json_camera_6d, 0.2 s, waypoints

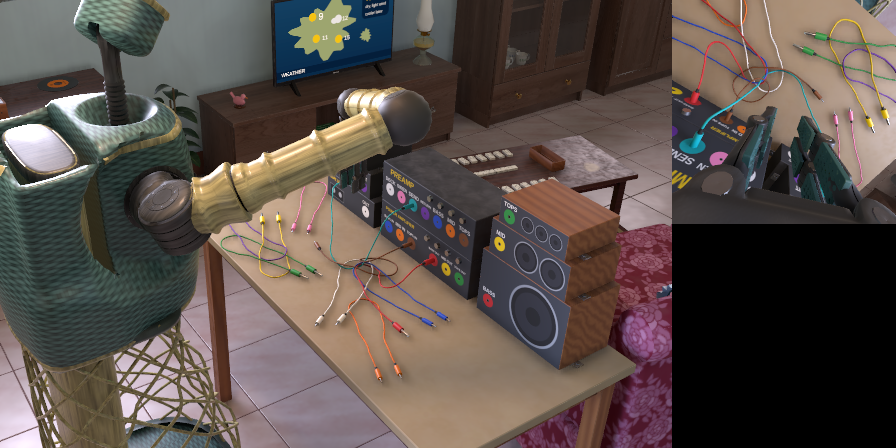R 46 -116 2348, 0 86 51, -76 -33 56, 30. Base. Camera 1350, 1 -86 -52
{"arm": {"position": [0.046, -0.116, 2.348], "rotation": [-0.653, 0.384, -0.653, -0.757, -0.335, 0.561], "gripper": 0.030}, "base": [0.000, 0.000, 0.000]}

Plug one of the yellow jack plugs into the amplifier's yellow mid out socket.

{"arm": {"position": [-0.007, -0.119, 2.381], "rotation": [-0.527, 0.434, -0.731, -0.850, -0.281, 0.446], "gripper": 0.030}, "base": [0.000, 0.000, 0.000]}
